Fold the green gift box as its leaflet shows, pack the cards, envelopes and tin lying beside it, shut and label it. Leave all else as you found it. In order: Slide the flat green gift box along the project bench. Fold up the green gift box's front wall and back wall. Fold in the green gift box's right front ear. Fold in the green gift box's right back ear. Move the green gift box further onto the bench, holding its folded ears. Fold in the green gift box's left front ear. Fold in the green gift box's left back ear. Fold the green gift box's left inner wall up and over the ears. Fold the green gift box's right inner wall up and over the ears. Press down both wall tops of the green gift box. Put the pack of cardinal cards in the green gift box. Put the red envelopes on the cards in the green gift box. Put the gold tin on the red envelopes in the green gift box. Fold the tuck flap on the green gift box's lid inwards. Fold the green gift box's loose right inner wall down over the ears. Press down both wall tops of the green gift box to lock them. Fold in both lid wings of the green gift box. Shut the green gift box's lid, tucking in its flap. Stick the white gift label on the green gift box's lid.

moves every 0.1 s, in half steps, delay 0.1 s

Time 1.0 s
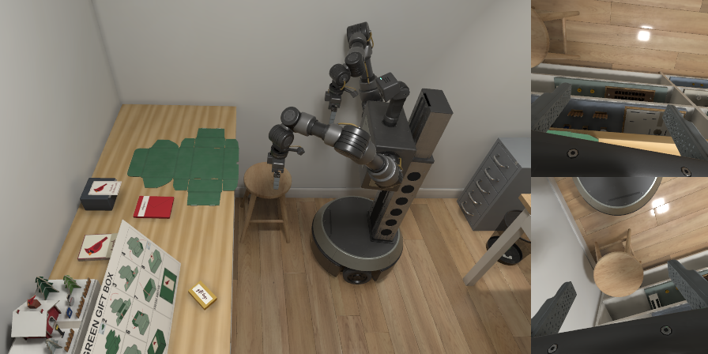C545 R593746604500600500491500400110e621673667 L528762512500600500491500400110e587691489

hold
R500498500 L500498500
R500494500e500494500 L500494500e500494500
R500486500e500486500 L500486500e500486500
R500480500e499478502 L502480501e500478500
R502474501e499474502 L502474501e500474500
R502468501e499468502 L500468500e498468499
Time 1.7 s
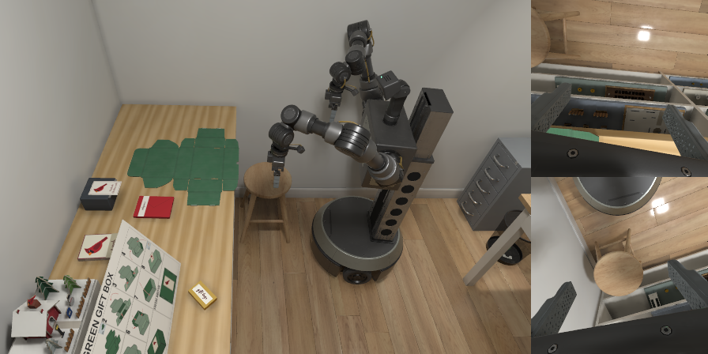C545 R593743604500600500491500400110e621669667 L528758512500600500491500400110e587687489

R500462500e500462500 L500462500e498462499
R500456500e501458498 L500456500e500458500
R500450500e504456498 L500450500e502456504
R500448500e507456498 L500448500e502454507
R500454500e504458498 L500454500e500456503
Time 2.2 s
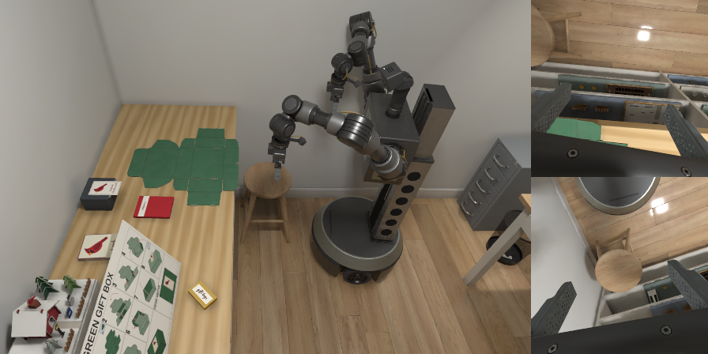C545 R593732604500600500491500400110e622660666 L528748512500600500491500400110e587678489

R500458500e501458498 L500458500e500458500
R500460500e500458500 L500460500e500458500
R500460500e500458500 L500458500e500458500
R500458500e500458500 L500458500e500458500
R502458501e500458500 L500458500e500458500
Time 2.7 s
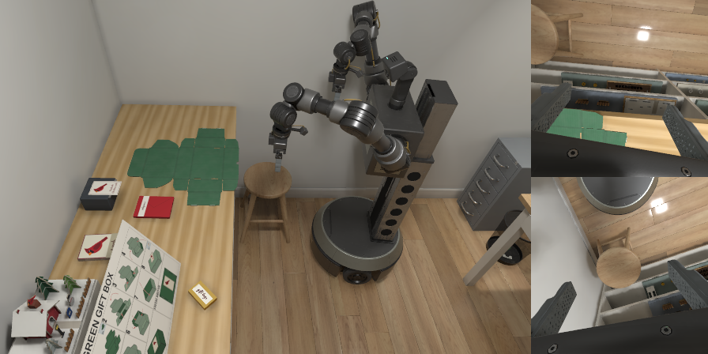C545 R593719604500600500491500400110e622646666 L528735512500600500491500400110e588664490

R500460500e497458500 L500460500e500458497
R500458500e497458500 L500458500e500458497
R500456500e500458500 L500456500e500458500
R501456498e500458500 L500456500e500458500
R503456500e501458498 L502456501e500458500
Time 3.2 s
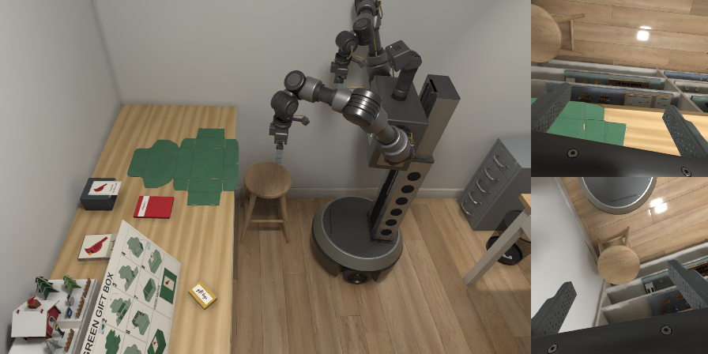C545 R593708604500600500491500400110e622635666 L528723512500600500491500400110e588653490

R502458501e500458500 L502458501e500458500
R500460500e500458500 L500460500e500458500
R500462500e497458500 L500460500e500458497
R500458500e500458500 L500456500e500458500
R500456500e500458500 L500456500e500458500
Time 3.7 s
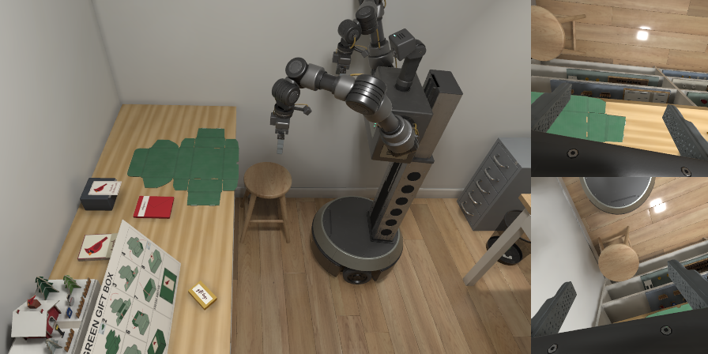C545 R593697604500600500491500400110e622623666 L528712512500600500491500400110e588641490

R500458500e500458500 L501460498e500458500
R500458500e500458500 L501458498e500458500
R500458500e500458500 L500458500e500458500
R500456500e500458500 L499456502e500458500
R500458500e500458500 L500458500e500458500
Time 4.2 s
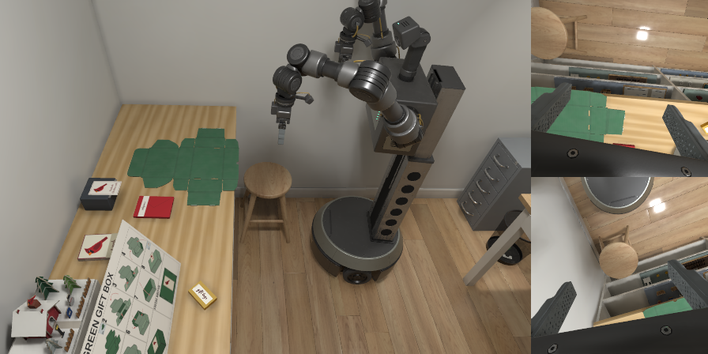C545 R593685604500600500491500400110e622612666 L528700512500600500491500400110e588630490

R500458500e500458500 L502458501e500458500
R500456500e500458500 L502456501e500456500
R502460501e499458502 L500460500e500458500
R502460501e499458502 L500460500e500460500
R500460500e500460500 L500460500e498460499
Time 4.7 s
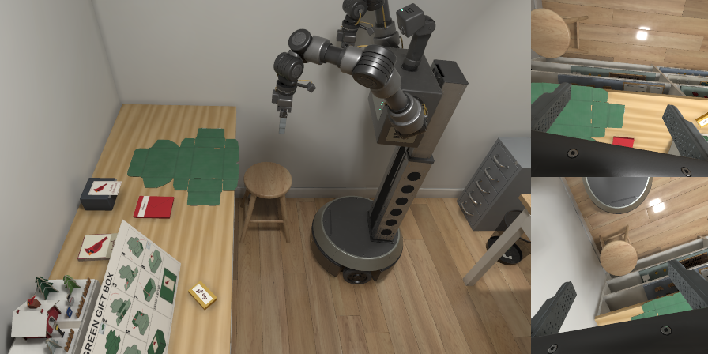C545 R593674604500600500491500400110e622600666 L528689512500600500491500400110e588618490

R500456500e501458498 L500456500e500458500
R500458500e500458500 L500458500e500458500
R500460500e500458500 L500458500e500458500
R500458500e500458500 L500458500e500458500
R500456500e500458500 L500456500e500458500
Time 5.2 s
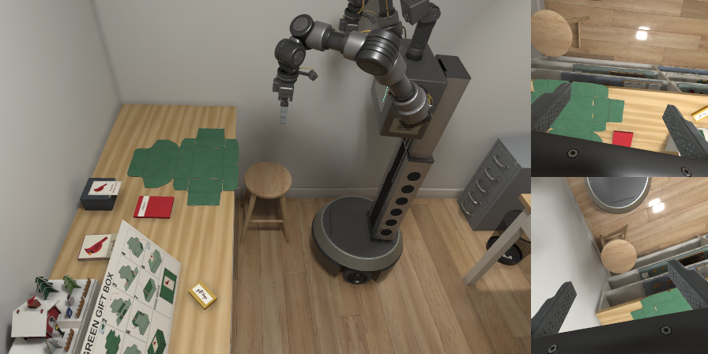C545 R593662604500600500491500400110e622589666 L528678512500600500491500400110e588607490

R500458500e500458500 L500458500e500458500
R502458501e500458500 L502458501e500458500
R502460501e499458502 L502460501e501458498
R500464500e496460502 L500464500e498460496
R500472500e493464502 L501470498e498464493
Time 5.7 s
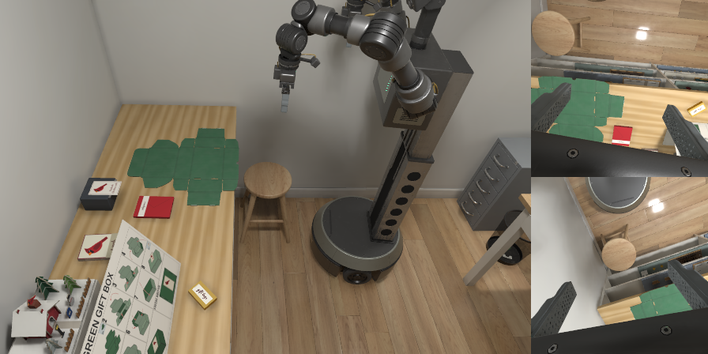C545 R593651604500600500491500400110e622578666 L528667512500600500491500400110e587596489

R500476500e494472500 L500476500e498472496
R500484500e497482500 L500484500e498484499
R500490500e500492500 L500492500e500492500
hold
hold
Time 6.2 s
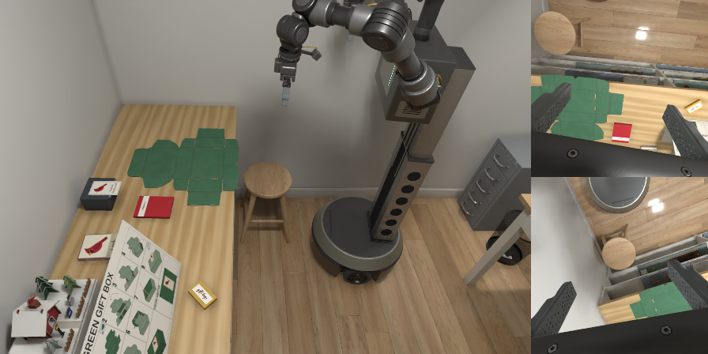C545 R593647604500600500491500400110e621573667 L528662512500600500491500400110e587592489

hold
B500500503
B500500509
B500500518
B500500526
B500500533
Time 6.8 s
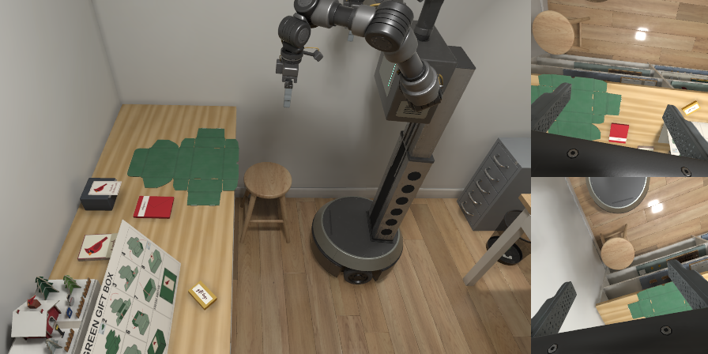C545 R592647602500600500495500400110e617573664 L531662507500600500495500400110e592592485

L501498496 B500500540
R500500497 B500500548
B500500554
L503500500 B500500559
B500500565
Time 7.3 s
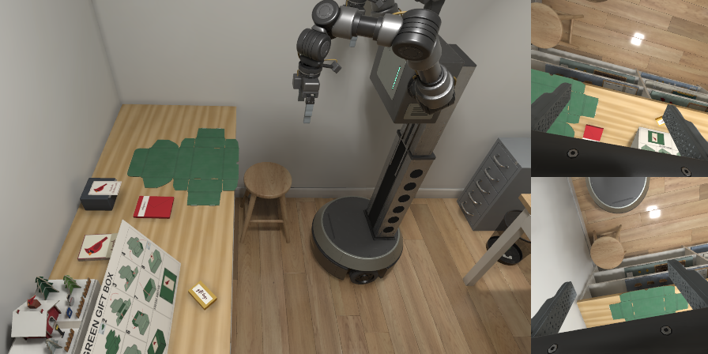C545 R590647588500600500512500401110e603573653 L546662484500600500512500401110e611591472

B500500570
L503498497 B500500574
B500500577
R503498500 B500500579
L502500501 B500500581
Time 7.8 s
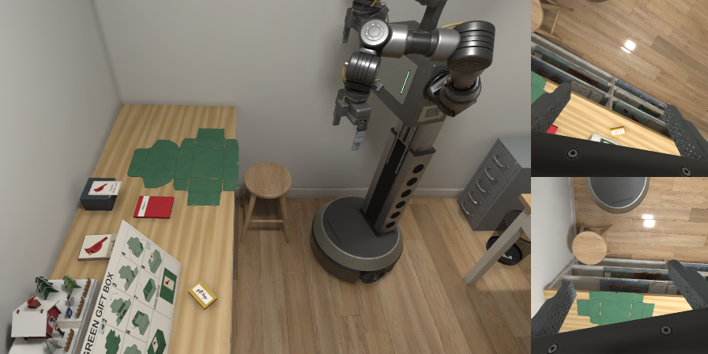C545 R592647566500600500538500408110e586573632 L578662454500600500538500408110e645591460

B500500583
B500500584
B500500583
B500500581
B500500579
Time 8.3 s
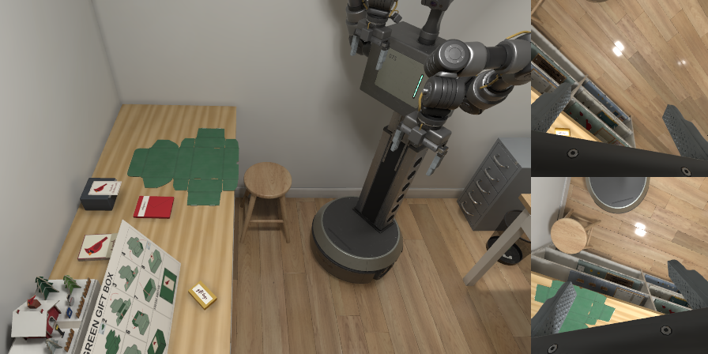C545 R601646543500600500565500424110e575573603 L622662432500600500565500424110e684591459

B500500577
B500500574
B500500570
B500500566
B500500560
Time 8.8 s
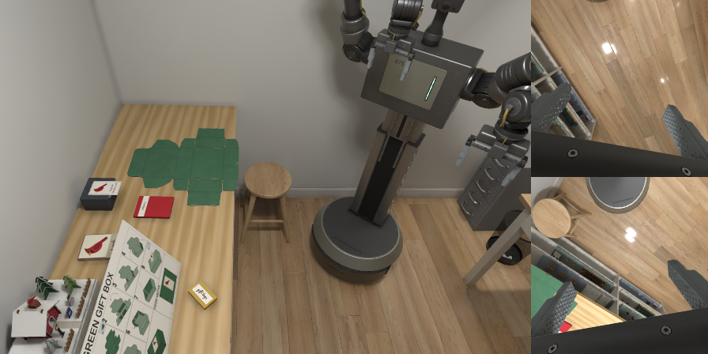C545 R614646527500600500582500443110e573573582 L663662425500600500582500443110e712591465

B500500555
L497498500 B500500548
B500500541
L496500502 B500500534
B500500527
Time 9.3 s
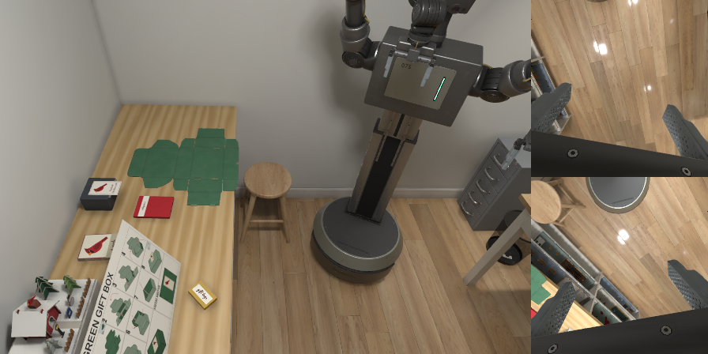C545 R627646516500600500592500462110e576573560 L696662427500600500592500462110e737592477

B500500519
B500500511
R496500502 L497500500 B501500503
B508500494
B518500485
